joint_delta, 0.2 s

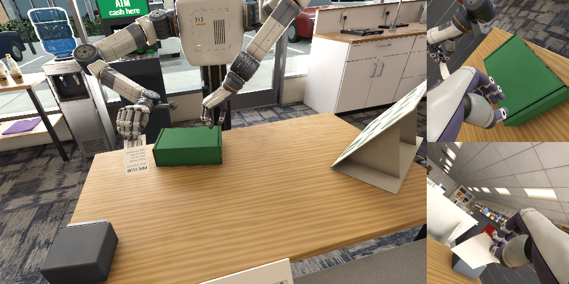R joints 63 57 -101 112 -41 -69 113, 615 -245 193, 82 -8 -57, 58 3 82, 0, tips 16 40 123, 21 52 125, 3 50 125, -12 46 120, -27 49 110. L joints 113 17 -140 101 -17 19 108, 476 1 156, 1 0 -100, 2 100 0, 13, tips 15 -33 124, 21 -61 125, 4 -61 125, -13 -62 122, -28 -63 110. Torso joints 755. Base. Camera 1212 26 528, -85 -4 -53, -1 100 -7

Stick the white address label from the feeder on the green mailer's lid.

R473488495565492421459500t501512496i500493497m501496498r500499500l500500500 L500500500500500499500501t500500500i500500500m500500501r500500500 B500500500
